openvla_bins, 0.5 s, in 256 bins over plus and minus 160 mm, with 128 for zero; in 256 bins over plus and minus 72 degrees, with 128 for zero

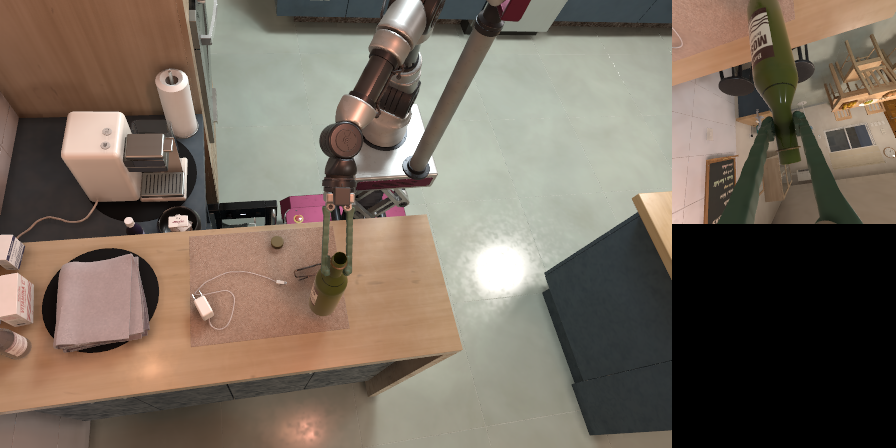R 1 90 950, -3 99 15, 99 1 16, 27. Camera 2219, 14 -45 -88

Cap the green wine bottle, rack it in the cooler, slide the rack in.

192 78 149 130 121 115 0
